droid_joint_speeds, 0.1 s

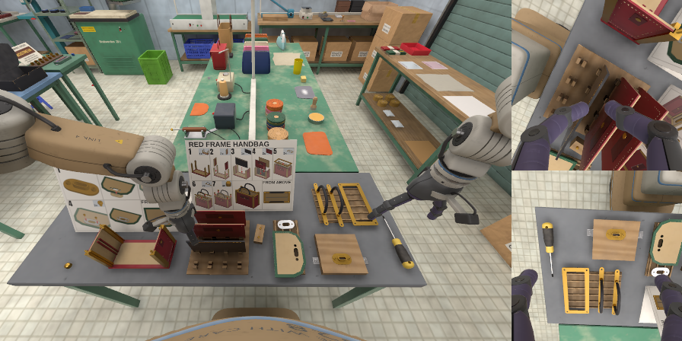R joints 122 54 -127 120 -72 10 61, 332 -363 302, 0 0 -100, 0 100 0, 126, tips 0 -74 146, 0 74 147. L joints 93 20 -120 105 -61 -5 24, 344 189 171, 0 1 -100, 85 53 1, 17, tips 0 17 146, 0 -16 146. Torso joints 665. Base. Head 0 48. Camera 95 -1 732, 67 0 -74, 0 -100 0

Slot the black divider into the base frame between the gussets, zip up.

[0.00, 0.00, 0.00, 0.00, 0.00, 0.00, 0.00, 0.00, 0.000, 0.000, 0.000, 0.000, 0.000, 0.000, -0.03, -0.21, -0.02, -0.14, 0.08, 0.04, -0.58, 0.87, 0.000, 0.000, 0.000, 0.000, 0.000, 0.000, 0.000, 0.000, 0.000, 0.00, 0.00, 0.00]
